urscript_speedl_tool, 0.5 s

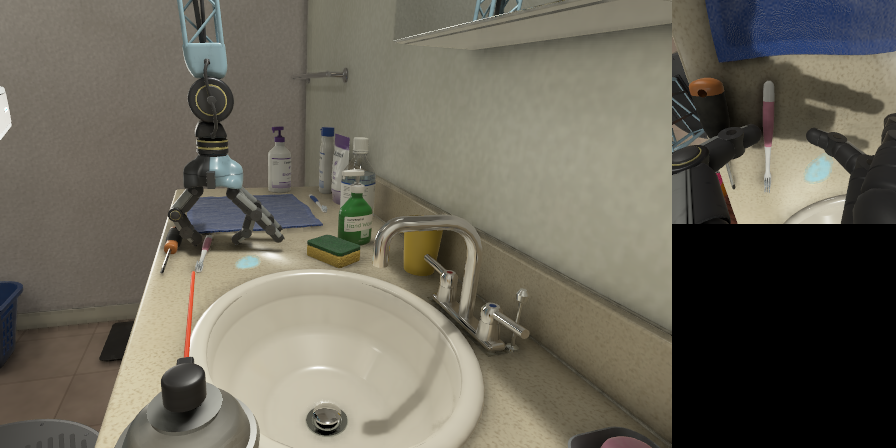R -235 302 817, 0 100 -1, 98 0 18, 58, tips 0 -41 165, 30 125 157, 0 39 168, -30 125 157. Camera 323, 1 30 95, 100 -4 0

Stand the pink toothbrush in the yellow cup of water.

speedl(in_tool([0.000, 0.042, 0.010, 0.00, 0.00, 0.00]), a=5)
rq_move(158)
set_thumb([0.000, 0.000, 0.000])
set_index([0.000, 0.000, 0.000])
set_middle([0.000, 0.000, 0.000])
set_ring([0.000, 0.000, 0.000])
